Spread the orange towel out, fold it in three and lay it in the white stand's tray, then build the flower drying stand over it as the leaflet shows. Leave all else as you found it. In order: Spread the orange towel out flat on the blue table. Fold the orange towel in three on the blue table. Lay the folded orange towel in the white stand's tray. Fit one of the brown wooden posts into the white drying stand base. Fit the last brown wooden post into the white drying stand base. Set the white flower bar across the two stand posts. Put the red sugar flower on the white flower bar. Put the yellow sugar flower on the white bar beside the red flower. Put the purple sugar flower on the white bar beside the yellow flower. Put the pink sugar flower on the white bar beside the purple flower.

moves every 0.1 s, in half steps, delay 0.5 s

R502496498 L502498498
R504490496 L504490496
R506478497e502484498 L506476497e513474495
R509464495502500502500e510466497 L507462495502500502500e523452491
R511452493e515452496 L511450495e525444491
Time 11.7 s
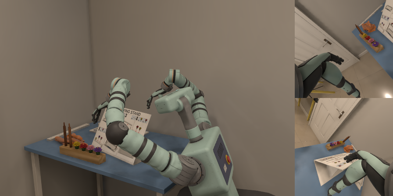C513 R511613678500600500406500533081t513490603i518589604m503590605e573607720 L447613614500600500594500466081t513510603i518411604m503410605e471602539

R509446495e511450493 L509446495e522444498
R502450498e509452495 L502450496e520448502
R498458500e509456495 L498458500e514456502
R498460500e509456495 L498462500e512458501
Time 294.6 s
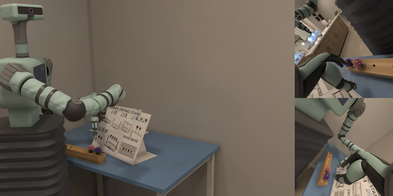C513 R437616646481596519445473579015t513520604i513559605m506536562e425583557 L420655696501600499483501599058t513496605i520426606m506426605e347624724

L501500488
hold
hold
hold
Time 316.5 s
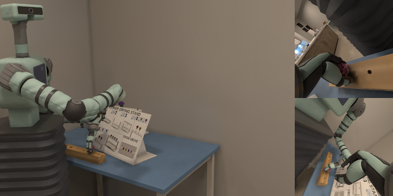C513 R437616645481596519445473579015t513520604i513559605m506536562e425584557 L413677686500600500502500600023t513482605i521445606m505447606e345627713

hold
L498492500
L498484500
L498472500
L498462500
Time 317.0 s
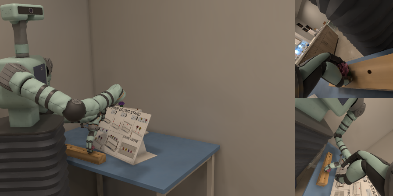C513 R437616645481596519445473579015t513520604i513559605m506536562e425584557 L413677686500600500502500600020t513479604i520446605m506447605e345627713

L500456500
L500452500e504496517
L498442504e504494521
L497434512498496500500
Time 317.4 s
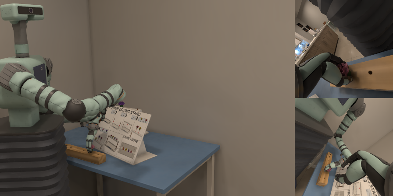C513 R437616645481596519445473579015t513520604i513559605m506536562e425584557 L413674686500600500502500600020t513479604i520446605m506447605e345627714

L492436531498488500500
L488444557498482500500
L483456579496476498500e462478538
L479466594496470498500e450478529
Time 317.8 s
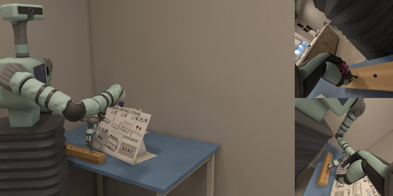C513 R437616645481596519445473579015t513520604i513559605m506536562e425584557 L413663687501600500502500600020t513479604i520446605m506447605e345626719

L479472600496468498500e451476527
L479472600496466498500e453476525
L479472598496466498500e457476523
L479472598498468498500e464476520
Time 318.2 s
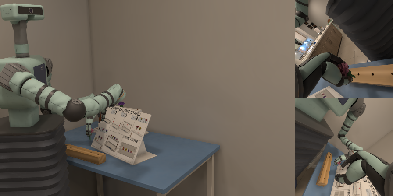C513 R437616645481596519445473579015t513520604i513559605m506536562e425584557 L411651698502600498488502599020t513479604i520446605m506447605e340621728

L481470598498468498500e470474519
L479470598496468498500e474476517
L479470598496468498500e478478518
L479472596498468498500e482478518
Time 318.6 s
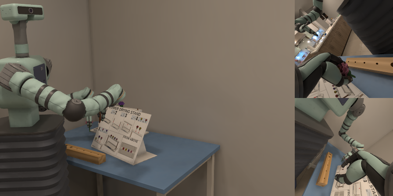C513 R437616646481596519445473579015t513520604i513559605m506536562e425584557 L407645721505600496464506593020t513479604i520446605m506447605e329616734

L479470596498468498500e486478519
L481470596498466498500e492480519
L490472591498466500500e502484520
L505476581500468500500
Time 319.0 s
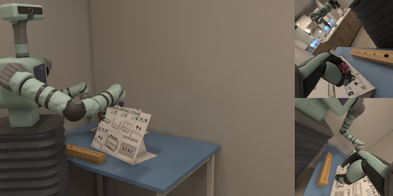C513 R437616646481596519445473579015t513520604i513559605m506536562e425584558 L403639743508600494442510581020t513479604i520446605m506447605e323610738

L535482566500466502500
L563488551502466504500
L584490540502466504500
L595492535501464506500e576506519
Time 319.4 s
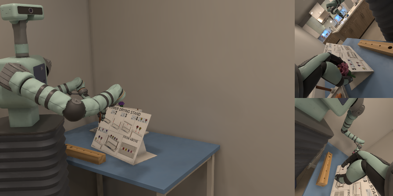C513 R437616646481596519445473579015t513520604i513559605m506536562e425584557 L399633765510599493424512564020t513479604i520446605m506447605e321606743

L597494533503464506500e583506515
L597492531504466504500e583500513
L595492531502466504500e585492512
L595492533503464506500e589488510
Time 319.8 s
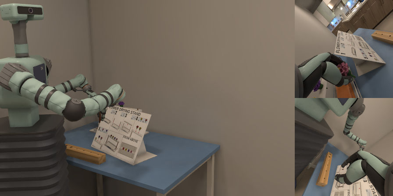C513 R437616646481596519445473579015t513520604i513559605m506536562e425584557 L412630778510599495410511542020t513479604i520446605m506447605e332605749

L597492531503464506500e594484507
L597492531504466504500e596478503
L593490531504466504500
L585490528504468504500
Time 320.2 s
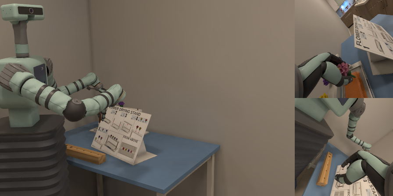C513 R437616646481596519445473579015t513520604i513559605m506536562e425584557 L433630786506600497402506517020t513479604i520446605m506447605e350604752

L564492519504478502500
L541492511502486502500
L518494502502492500500
L502496498
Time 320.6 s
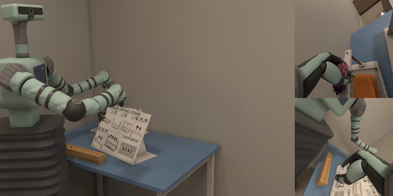C513 R437616646481596519445473579015t513520604i513559605m506536562e425584557 L454629794502600499400502490020t513479604i520446605m506447605e371599754

hold
hold
hold
L500496496
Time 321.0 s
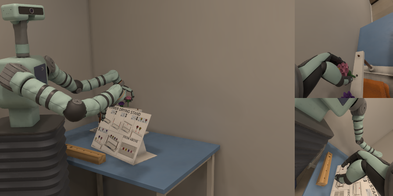C513 R437616646481596519445473579015t513520604i513559605m506536562e425584557 L464628798500600499402500478020t513479604i520446605m506447605e382593753

hold
hold
hold
hold
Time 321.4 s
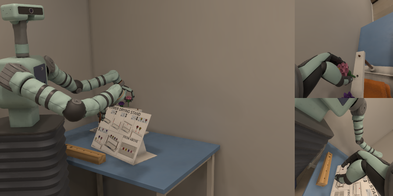C513 R437616646481596519445473579015t513520604i513559605m506536562e425584557 L464628798500600500402500478020t513479604i520446605m506447605e382594753

hold
hold
L496494496
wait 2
L498496498
hold
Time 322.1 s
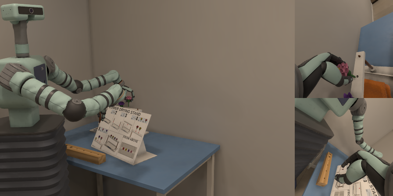C513 R437616646481596519445473579015t513520604i513559605m506536562e425584557 L464628798500600500402500478020t513479604i520446605m506447605e382594753

L498496498
L500498496
L502502496500500498500
L502502496
L500502496500500498500
L500504498498500498500
L498506498
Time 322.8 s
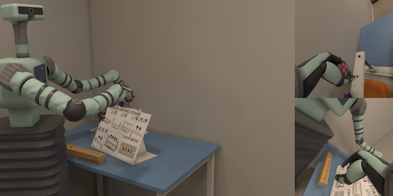C513 R437616646481596519445473579015t513520604i513559605m506536562e425584557 L464628798500600500402500478020t513479604i520446605m506447605e382594753

L496506498
L496506498
L498506498
L498506498
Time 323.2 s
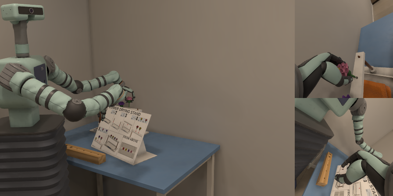C513 R437616646481596519445473579015t513520604i513559605m506536562e425584557 L465630797502600499402502478020t513479604i520446605m506447605e382594752

L498506498
L496506498
L496506496
L498506496
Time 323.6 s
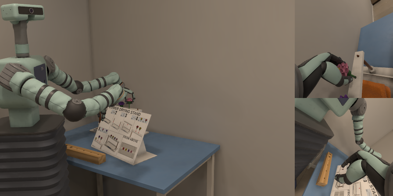C513 R437616646481596519445473579015t513520604i513559605m506536562e425584557 L465632797502600499402502478020t513479604i520446605m506447605e383595752

L498506498
L498506498
L498506498
L496504498
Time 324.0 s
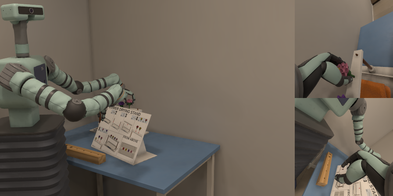C513 R437616646481596519445473579015t513520604i513559605m506536562e425584557 L465634797502600499402502478020t513479604i520446605m506447605e383595751

L496504498
L498506498
L498506498
L496504498
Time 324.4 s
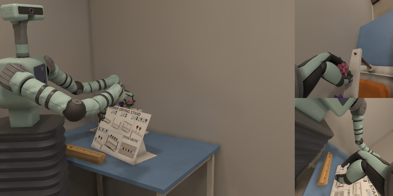C513 R437616646481596519445473579015t513520604i513559605m506536562e425584557 L465637797502600499402502478020t513479604i520446605m506447605e383595751

hold
hold
hold
Lt500498500i500501500
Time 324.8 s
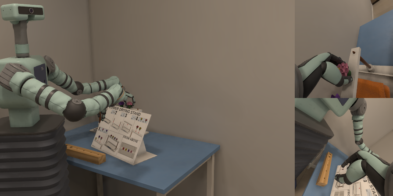C513 R437616646481596519445473579015t513520604i513559605m506536562e425584557 L465639797502600499402502478020t513479604i520446605m506447605e383596751

Lt500499500m500501500
Lt500501500i500499500m500499500
Lt500501500i500499500m500498500
Lt500502500i500498500m500497500
Lt500503500i500497500m500497500
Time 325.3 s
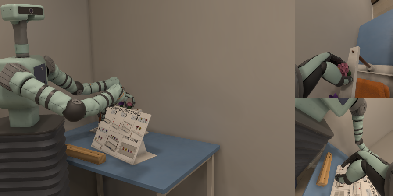C513 R437616646481596519445473579015t513520604i513559605m506536562e425584557 L465639797502600499402502478020t513479604i520446605m506447605e383596750

Lt500506500i500493500m500493500
Lt500512500i500488500m500487500
Lt500515500i500484500m500483500
hold
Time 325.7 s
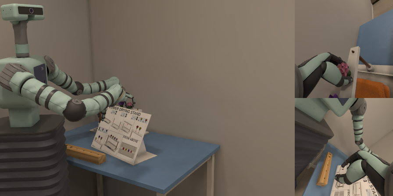C513 R437616646481596519445473579015t513520604i513559605m506536562e425584557 L465640797502600499402502478023t513480604i520444606m506446605e383596750

Lt500506500
hold
L498494496
L498482498
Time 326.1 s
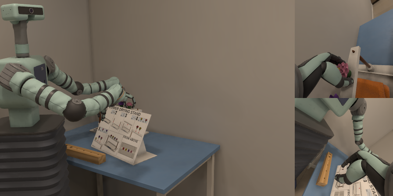C513 R437616646481596519445473579015t513520604i513559605m506536562e425584557 L465640797502600499402502478040t513488604i520435606m506436605e383596750

L498468498
L496448496
L493430491
L481426476
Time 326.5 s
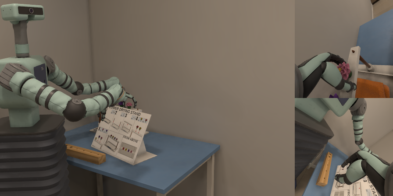C513 R437616646481596519445473579015t513520604i513559605m506536562e425584557 L465639797502600499402502478058t513497604i520426606m506426605e383596750

L470428460
L458436445
L449440432e449522502
L448442428
